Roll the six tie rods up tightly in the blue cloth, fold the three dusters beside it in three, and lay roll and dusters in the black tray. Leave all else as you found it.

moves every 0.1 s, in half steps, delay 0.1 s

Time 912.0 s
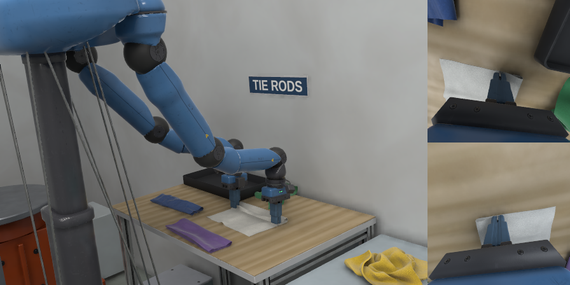C512 R543670664493600495421491439002e491588614 L508670713493600494579509561003e443581688

hold
R506484505508500492500 L506484505506500492500
R513468510514500484500 L513466510514500484500
R515460511515500481500 L515458511515500481500
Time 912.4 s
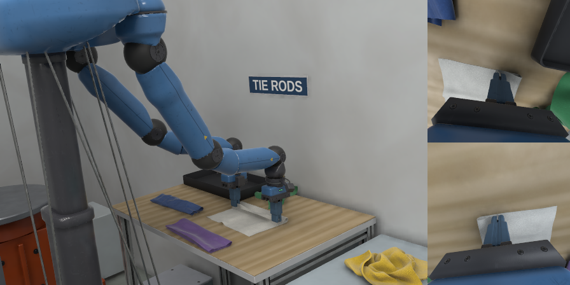C512 R544668665497600498421497439002e490589613 L509668713498600498579503561003e441583687

R518458513516500479500 L516458514516500479500
R525464518517500477500 L524464519519500478500
R532472525517500477500 L533472524519500476500
R538480528517500477500 L538480528517500477500
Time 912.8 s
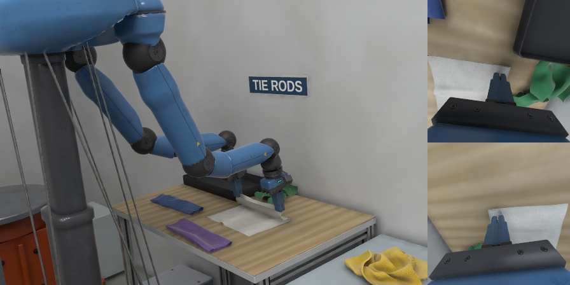C512 R549659668514598511422518440002e484594607 L514659717514598511578482560003e433589683

R538486528516500479500 L538486528516500479500
R525496518510500487500 L524496519
R508506506503500497500 L508506506
R492514494495500506500 L492512494496500505500
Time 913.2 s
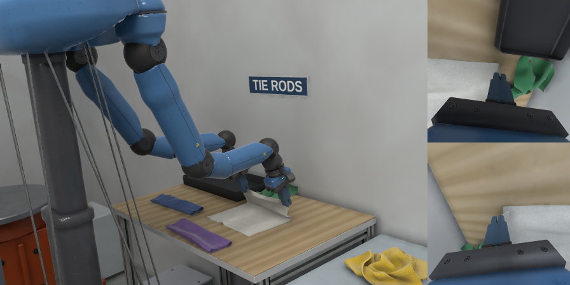C512 R555658673525595520425532442002e483594606 L520658722525595520575468558003e431590682

R480518487490500513500 L482518487491500511500
R476520485489500515500 L479520484489500515500
R479520484489500515500 L479522484488500517500
R481522485488500517500 L481522485486500518500
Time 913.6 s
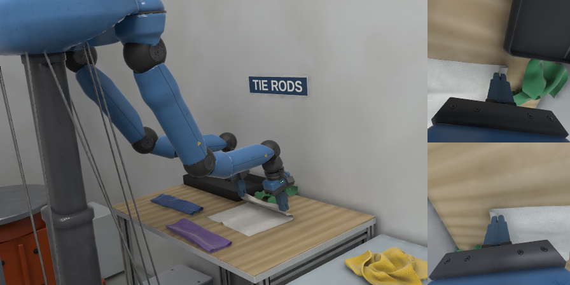C512 R551662670517598513423521440002e484593608 L517662719517598513577479560003e433589683

R482522486486500516500 L482520487486498516500
R484520486486500516500 L482520487488500517500
R482520487488500517500 L482520487488500517500
R483520488488500517500 L482520487488500517500
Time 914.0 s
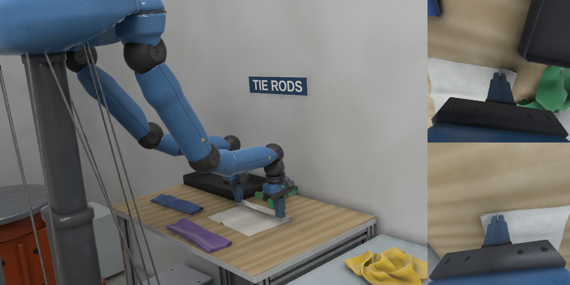C512 R548667667505600504421506439002e488591611 L513667716504600503579495561003e438586686

R483518488489500515500 L485520489489500515500
R491510491493500510500 L492510492492500508500
R497502497497500503500 L497502497
hold
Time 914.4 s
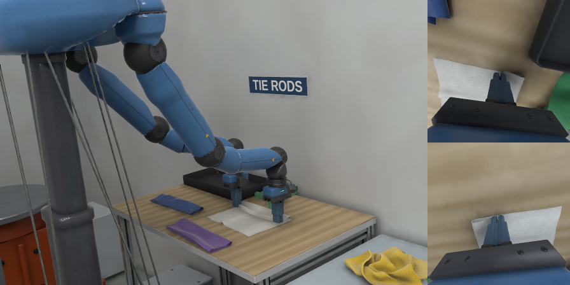C512 R545670665495600497421495439002e492588614 L510670714496600497579505561003e444581688

hold
hold
hold
R496500498500500500510 L497500497499500502510
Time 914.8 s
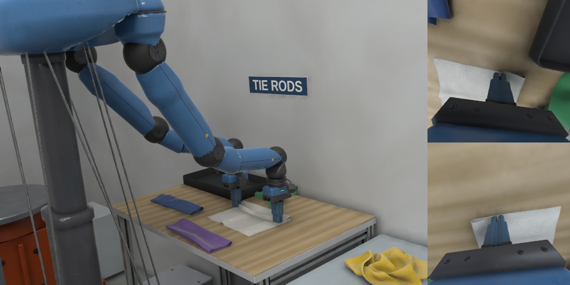C512 R545670665496600497421495439002e492588614 L510670714496600497579505561003e443581688

R494500495500500500517 L492498494499500502517
R492498494 L490496493
R492496494500500500527 L490496493500500500527
R490496493 L492498494
